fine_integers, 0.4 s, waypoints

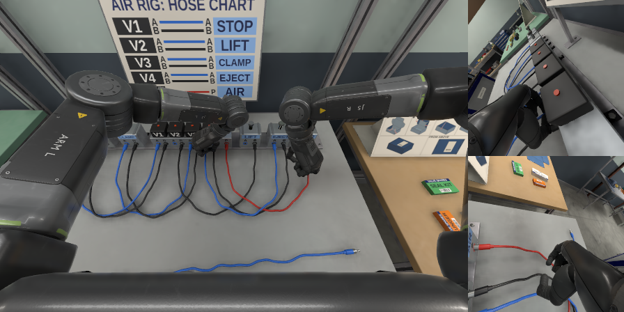R 366 -200 950, 13 16 -98, -63 -75 -21, 9, tips 17 30 106, 17 65 108, 7 43 74, -10 40 66, -22 39 59. L 465 104 892, -3 0 -100, 7 -100 0, 0, tips 15 -38 106, 19 -54 108, 6 -45 63, -10 -43 56, -22 -41 51. Base. Head 0 54. Camera 66 -1 1427, 58 0 -82, 0 -100 0
36584,-20037,94953,-27635,10060,-1060,934,1750,2968,10631,1745,6470,10813,661,4334,7385,-1016,4036,6606,-2163,3941,5918,46473,10364,89176,-31368,-1078,440,0,1541,-3843,10597,1871,-5418,10833,627,-4480,6306,-990,-4301,5566,-2171,-4148,5092,0,0,0,-11,9438

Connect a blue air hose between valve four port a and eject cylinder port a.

36947,-20042,94812,-27644,10069,-1015,981,1697,2961,10601,1724,6441,10805,659,4336,7397,-1024,4060,6540,-2140,3943,5921,46215,10235,89026,-31385,-1039,434,53,2077,-6000,8996,2476,-3126,9096,626,-4489,6309,-1023,-4245,5574,-2126,-4118,5128,37,-2,-3,-33,9428
